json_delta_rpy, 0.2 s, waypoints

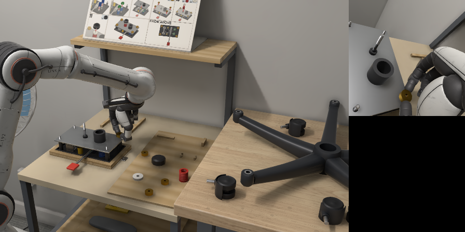R 618 -45 58, 2 4 -100, 59 80 5, 9, tips 22 44 154, 27 85 157, 9 63 98, -14 58 88, -31 57 79. Base. Camera -494 -786 785, 81 39 -44, 43 -90 1

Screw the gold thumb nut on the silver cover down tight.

{"arm": {"position": {"x": -0.7, "y": 0.7, "z": 0.2}, "grip": 0.09, "thumb": {"thumb_x": 2.5, "thumb_y": -3.0, "thumb_z": 0.0}, "index": {"index_x": -1.0, "index_y": 3.5, "index_z": 0.0}, "middle": {"middle_x": 0.0, "middle_y": 0.0, "middle_z": 0.1}, "ring": {"ring_x": 0.0, "ring_y": 0.0, "ring_z": 0.2}, "little": {"little_x": 0.4, "little_y": 0.0, "little_z": 0.0}}, "base": {"forward": 0.0, "left": -0.1, "turn_left": 0.0}}
